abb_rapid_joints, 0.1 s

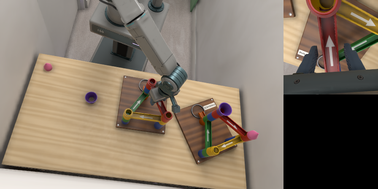R joints -1 42 52 104 140 -55 29, 453 311 929, -1 0 -100, 67 -75 -1, 48. Torso joints 512. Base. Camera 818 200 1769, -40 4 -92, -30 94 17
MoveAbsJ [-0.6,41.8,52.5,104.0,140.2,-55.0,28.6], vmax, fine, tool0;
g_MoveTo 48.0;
Set_torso [511.7];
Set_base [0.0,0.0,0.0];

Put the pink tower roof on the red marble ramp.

MoveAbsJ [3.0,38.3,55.0,104.6,142.8,-56.6,27.1], vmax, fine, tool0;
g_MoveTo 54.5;
